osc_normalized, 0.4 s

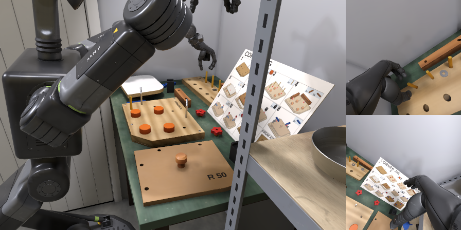R 492 -76 433, 0 0 -100, 100 0 0, 96, tips 15 -12 123, 21 106 124, 4 106 125, -13 107 122, -28 104 102. L 709 379 110, 0 0 -100, -100 -5 0, 37, tips 15 -21 124, 24 -73 125, 6 -73 125, -10 -40 66, -21 -39 59. Base. Camera 159 -761 492, 27 84 -47, 95 -30 1

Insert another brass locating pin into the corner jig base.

[0.002, 0.000, -0.001, 0.000, 0.000, 0.000, -1.00, 0.000, 0.000, 0.000, 0.000, 0.000, 0.000, 0.000, 0.000, 0.000, 0.000, 0.000, 0.000, 0.000, 0.000, 0.000, -0.002, -0.011, -0.184, 0.000, 0.000, 0.000, 0.55, 0.000, -0.036, 0.000, 0.000, 0.031, 0.000, 0.000, 0.043, 0.000, 0.000, 0.000, 0.000, 0.000, 0.000, 0.000, 0.000, 0.000, 0.000]
